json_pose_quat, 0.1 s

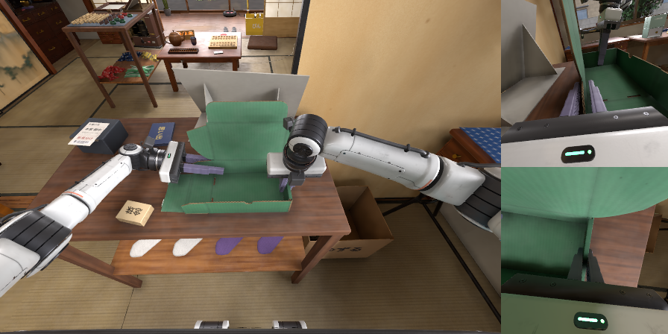R 482 -103 783, 23 0 -97, 2 -100 0, 9. L 552 96 795, 2 -98 -21, -100 -2 -2, 21. Base. Head 0 50. Camera 147 0 1276, 64 0 -77, 0 -100 0
{"right": {"position": [0.482, -0.103, 0.783], "rotation": [0.000, 0.993, 0.010, 0.113], "gripper": 0.009}, "left": {"position": [0.552, 0.096, 0.795], "rotation": [0.437, 0.551, -0.547, 0.455], "gripper": 0.021}, "base": [0.000, 0.000, 0.000], "head": [0.000, 0.872]}

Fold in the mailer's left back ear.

{"right": {"position": [0.482, -0.104, 0.783], "rotation": [0.001, 0.994, 0.010, 0.113], "gripper": 0.008}, "left": {"gripper": 0.036}, "head": [-0.003, 0.872]}
